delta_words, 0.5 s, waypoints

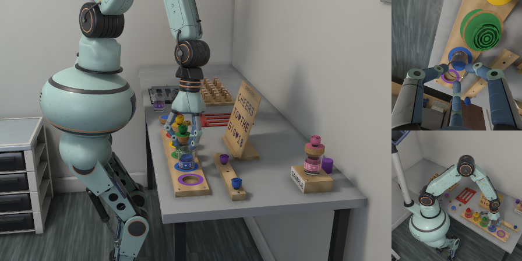R -23 501 1172, -6 99 -14, 100 7 6, 38, tips 0 -27 146, 23 13 147, -23 14 147. Base. Camera 594, 0 37 93, 100 -1 0

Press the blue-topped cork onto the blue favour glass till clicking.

R up 19 tipaway 8 tipright 4 open 6t500497500i502502500m497502500 B500500500
